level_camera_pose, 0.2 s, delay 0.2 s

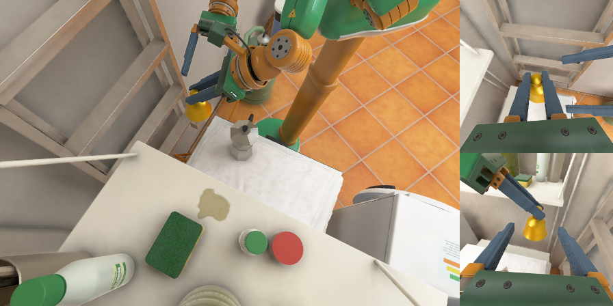R -52 417 349, -27 30 -91, -96 2 29, 80. L -72 411 291, -73 67 15, 19 -1 98, 19. Camera 849, 2 94 35, 100 -2 0
R487604337473530409404502529080 L482603323427567515519499598019

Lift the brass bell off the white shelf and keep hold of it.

R487605336 L482603323427567515519499598000
